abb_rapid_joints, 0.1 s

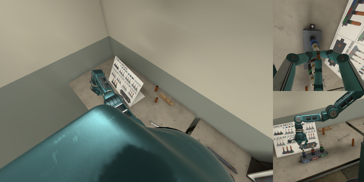R joints -83 48 45 25 -87 101, 140 540 154, 24 -8 -97, 92 -31 25, 11, tips 0 -14 152, 12 7 152, -12 7 153. Torso joints 837. Base. Camera 74 53 867, 34 40 -85, 76 -65 0
MoveAbsJ [-82.6,47.9,44.7,25.0,-87.3,101.5], vmax, fine, tool0;
g_MoveTo 11.4;
Set_thumb [0.0,-14.0,152.0];
Set_index [12.1,7.0,152.3];
Set_middle [-12.1,7.0,152.7];
Set_torso [836.6];
Set_base [0.0,0.0,0.0];

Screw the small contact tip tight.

MoveAbsJ [-82.5,50.5,39.6,24.7,-97.7,74.5], vmax, fine, tool0;
g_MoveTo 13.2;
Set_thumb [0.0,-14.5,152.0];
Set_index [12.4,7.6,152.3];
Set_middle [-12.6,7.1,152.8];
Set_base [-0.2,0.0,0.0];
